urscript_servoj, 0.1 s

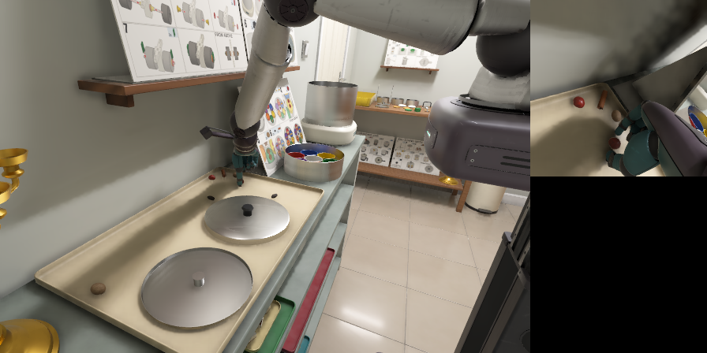R joints -24 82 -40 81 13 13 70, 619 -122 19, 0 0 -100, 46 -89 0, 15, tips 15 25 124, 15 67 125, 7 43 74, -10 40 66, -22 39 60. Torso joints 864. Base. Camera 199 620 400, 38 -84 -40, -90 -43 4
servoj([-0.4138, 1.4283, -0.7022, 1.4134, 0.2222, 0.2351, 1.2175])
rq_move(215)
set_thumb([0.015, 0.025, 0.124])
set_index([0.015, 0.067, 0.125])
set_middle([0.007, 0.043, 0.074])
set_ring([-0.010, 0.040, 0.066])
set_little([-0.022, 0.039, 0.060])
set_torso([0.864])
set_base([0.000, 0.000, 0.0000])

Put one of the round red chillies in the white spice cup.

servoj([-0.4151, 1.4334, -0.7031, 1.4116, 0.2236, 0.2358, 1.2206])
rq_move(233)
set_thumb([0.015, 0.029, 0.124])
set_index([0.015, 0.062, 0.125])
set_middle([0.007, 0.043, 0.075])
set_ring([-0.010, 0.040, 0.065])
